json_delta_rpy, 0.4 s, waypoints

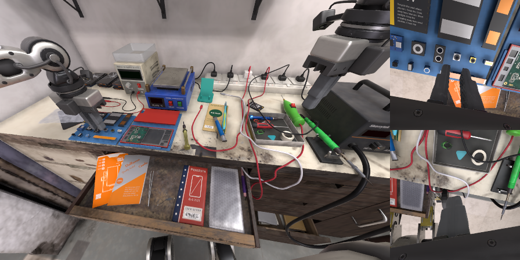R 330 -300 271, 0 0 -100, 17 -98 0, 0. L 476 263 139, 0 0 -100, -28 -96 0, 16. Base. Head -8 45. Camera 121 -11 431, 70 -10 -71, -14 -99 0

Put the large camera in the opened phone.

{"right": {"position": {"x": 0.1, "y": -0.1, "z": -0.1}}, "left": {"position": {"x": 14.9, "y": -3.6, "z": -19.4}, "rotation": {"roll": 0.1, "pitch": -0.1, "yaw": 0.1}}, "base": {"forward": -0.1, "left": 0.0, "turn_left": 0.0}}
